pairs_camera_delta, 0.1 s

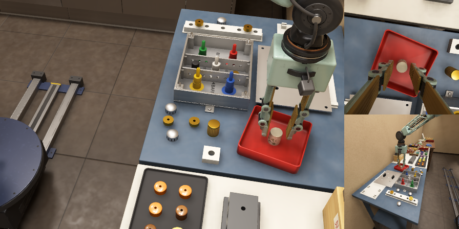R 255 30 959, -1 67 74, -99 -14 10, 46. Camera 782, 1 -67 -74

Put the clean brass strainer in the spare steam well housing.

position x=-2 y=-7 z=-7
